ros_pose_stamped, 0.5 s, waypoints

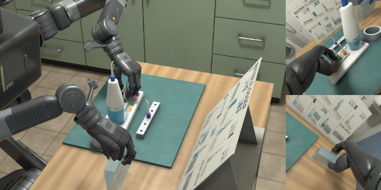R 603 -179 108, 0 0 -100, 98 19 0, 28, tips 16 23 124, 24 67 125, 6 67 125, -10 43 56, -22 42 51. L 444 151 56, 7 -19 -98, -98 17 -10, 20, tips 15 -30 124, 24 -65 126, 7 -64 125, -10 -40 66, -21 -39 60. Base. Camera 1083 -901 954, -39 70 -60, 89 45 -4
right_pose: {position: {x: 0.6027, y: -0.1790, z: 0.1077}, orientation: {x: 0.636, y: 0.771, z: 0.001, w: 0.001}}
right_gripper: {position: 0.0282}
right_thumb: {thumb_x: 0.0155, thumb_y: 0.0234, thumb_z: 0.1242}
right_index: {index_x: 0.0235, index_y: 0.0668, index_z: 0.1253}
right_middle: {middle_x: 0.0061, middle_y: 0.0665, middle_z: 0.1253}
right_ring: {ring_x: -0.0101, ring_y: 0.0433, ring_z: 0.0556}
right_little: {little_x: -0.0221, little_y: 0.0422, little_z: 0.0506}
left_pose: {position: {x: 0.4439, y: 0.1509, z: 0.0565}, orientation: {x: 0.635, y: -0.766, z: 0.096, w: 0.036}}
left_gripper: {position: 0.0197}
left_thumb: {thumb_x: 0.0151, thumb_y: -0.0297, thumb_z: 0.1243}
left_index: {index_x: 0.0241, index_y: -0.0646, index_z: 0.1256}
left_middle: {middle_x: 0.0068, middle_y: -0.0642, middle_z: 0.1250}
left_ring: {ring_x: -0.0098, ring_y: -0.0402, ring_z: 0.0662}
left_little: {little_x: -0.0210, little_y: -0.0392, little_z: 0.0596}
base: {forward: 0.0000, left: 0.0000, turn_left: 0.000}

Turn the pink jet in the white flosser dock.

right_pose: {position: {x: 0.6025, y: -0.1788, z: 0.1080}, orientation: {x: 0.636, y: 0.771, z: 0.001, w: 0.002}}
right_gripper: {position: 0.0132}
right_thumb: {thumb_x: 0.0149, thumb_y: 0.0384, thumb_z: 0.1203}
right_index: {index_x: 0.0231, index_y: 0.0597, index_z: 0.1236}
right_middle: {middle_x: 0.0058, middle_y: 0.0592, middle_z: 0.1228}
right_ring: {ring_x: -0.0104, ring_y: 0.0427, ring_z: 0.0556}
right_little: {little_x: -0.0217, little_y: 0.0422, little_z: 0.0506}
left_pose: {position: {x: 0.4437, y: 0.1512, z: 0.0565}, orientation: {x: 0.636, y: -0.765, z: 0.096, w: 0.036}}
left_gripper: {position: 0.0074}
left_thumb: {thumb_x: 0.0152, thumb_y: -0.0347, thumb_z: 0.1243}
left_index: {index_x: 0.0241, index_y: -0.0560, index_z: 0.1257}
left_middle: {middle_x: 0.0068, middle_y: -0.0574, middle_z: 0.1250}
left_ring: {ring_x: -0.0099, ring_y: -0.0403, ring_z: 0.0654}
left_little: {little_x: -0.0217, little_y: -0.0393, little_z: 0.0591}
base: {forward: 0.0001, left: 0.0001, turn_left: -0.001}
